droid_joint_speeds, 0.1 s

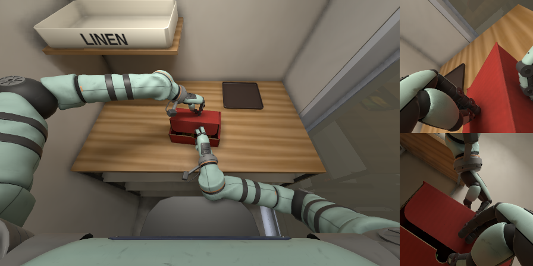R joints 23 22 -68 119 -31 -87 114, 398 12 919, 72 26 -64, 68 -7 73, 25, tips 12 21 105, 18 57 105, 3 59 105. L joints 81 48 -82 98 98 -37 7, 492 5 952, 2 -14 -99, -36 92 -13, 0, tips 10 -40 102, 19 -39 105, 2 -44 106. Torso joints 275. Base. Head 0 52. Camera 114 0 1389, 54 0 -84, 0 -100 0

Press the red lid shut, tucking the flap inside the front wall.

[0.00, 0.00, 0.00, 0.00, 0.00, 0.00, 0.00, 0.65, 0.000, 0.000, 0.000, 0.000, 0.000, 0.000, 0.000, 0.017, -0.005, 0.00, 0.00, 0.00, 0.01, -0.01, 0.00, 0.01, 1.00, 0.000, 0.000, 0.000, 0.000, 0.000, 0.000, 0.000, 0.000, 0.000, 0.000, 0.000, 0.000, 0.00, 0.00, 0.00]
